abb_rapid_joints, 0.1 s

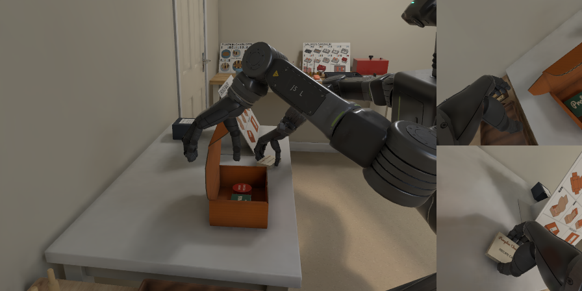R joints 75 67 -86 124 37 -81 91, 453 -305 816, 0 0 -100, 89 -45 0, 53, tips 16 8 125, 21 76 125, 4 76 125, -13 76 121, -27 87 109. L joints 101 46 -72 93 70 -84 41, 584 230 1051, 0 0 -100, -100 6 0, 79, tips 15 0 124, 21 -94 126, 4 -94 125, -13 -94 121, -28 -95 107. Torso joints 231. Base. Camera 492 924 1330, 11 -93 -35, -99 -12 -1
T_ROB_R: MoveAbsJ [75.4,66.5,-86.2,124.4,37.3,-81.1,90.9], vmax, fine, tool0;
T_ROB_R: g_MoveTo 52.8;
T_ROB_R: Set_thumb [15.7,8.5,124.6];
T_ROB_R: Set_index [21.4,76.2,125.4];
T_ROB_R: Set_middle [3.9,76.3,125.1];
T_ROB_R: Set_ring [-12.6,75.8,121.4];
T_ROB_R: Set_little [-27.4,87.5,109.1];
T_ROB_L: MoveAbsJ [100.7,46.5,-71.8,93.2,69.6,-84.0,41.4], vmax, fine, tool0;
T_ROB_L: g_MoveTo 79.5;
T_ROB_L: Set_thumb [15.2,0.5,124.5];
T_ROB_L: Set_index [21.2,-93.9,125.7];
T_ROB_L: Set_middle [3.6,-94.0,125.2];
T_ROB_L: Set_ring [-12.6,-94.1,121.4];
T_ROB_L: Set_little [-27.8,-95.4,106.9];
Set_torso [231.3];
Set_base [0.0,0.0,0.0];

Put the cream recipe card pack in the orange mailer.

T_ROB_R: MoveAbsJ [75.9,66.8,-85.8,124.8,38.1,-81.6,90.4], vmax, fine, tool0;
T_ROB_R: g_MoveTo 37.8;
T_ROB_R: Set_thumb [15.7,30.0,122.5];
T_ROB_R: Set_index [21.1,63.3,123.4];
T_ROB_R: Set_middle [4.0,70.5,124.0];
T_ROB_R: Set_ring [-12.3,71.6,121.1];
T_ROB_R: Set_little [-27.4,85.5,109.0];
T_ROB_L: g_MoveTo 79.6;
T_ROB_L: Set_thumb [15.3,0.8,124.6];
T_ROB_L: Set_index [21.2,-94.1,125.7];
T_ROB_L: Set_middle [3.6,-94.2,125.2];
T_ROB_L: Set_ring [-12.5,-93.7,121.7];
T_ROB_L: Set_little [-27.4,-95.7,106.7];
Set_base [0.1,-0.2,0.0];
